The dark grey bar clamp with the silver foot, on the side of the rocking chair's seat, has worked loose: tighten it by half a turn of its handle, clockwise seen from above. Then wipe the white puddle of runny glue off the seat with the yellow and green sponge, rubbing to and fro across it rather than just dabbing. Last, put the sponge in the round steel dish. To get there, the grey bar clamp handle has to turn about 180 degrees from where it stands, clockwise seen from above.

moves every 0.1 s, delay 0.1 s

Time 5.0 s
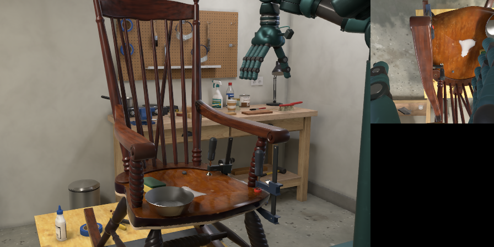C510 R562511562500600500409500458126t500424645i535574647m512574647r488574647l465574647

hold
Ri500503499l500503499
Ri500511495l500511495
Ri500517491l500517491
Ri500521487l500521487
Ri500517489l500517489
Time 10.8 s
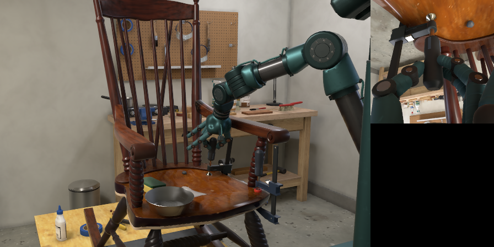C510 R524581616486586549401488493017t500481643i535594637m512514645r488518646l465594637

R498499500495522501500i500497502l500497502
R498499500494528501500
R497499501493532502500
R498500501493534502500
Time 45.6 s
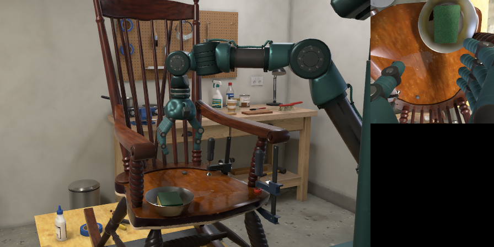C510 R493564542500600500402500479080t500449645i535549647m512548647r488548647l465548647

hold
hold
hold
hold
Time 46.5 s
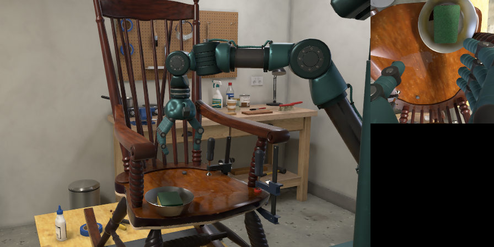C510 R493564542500600500402500480080t500449645i535549647m512548647r488548647l465548647

done
